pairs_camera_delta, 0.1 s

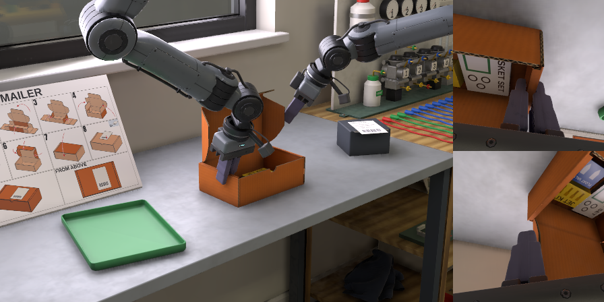R 158 -88 1807, -51 72 48, -22 42 -88, 0. L -4 60 1659, -21 81 55, -77 21 -61, 9. Base. Camera 659, -1 -95 -32

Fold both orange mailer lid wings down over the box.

R: position x=-25 y=+8 z=-21 rotation rx=+0.0 ry=-0.1 rz=+0.1 grip=+1 | L: position x=+1 y=+4 z=+1 rotation rx=+0.0 ry=+0.5 rz=+0.1 grip=-3 | base forward=+0 left=+0 turn_left=+0.0
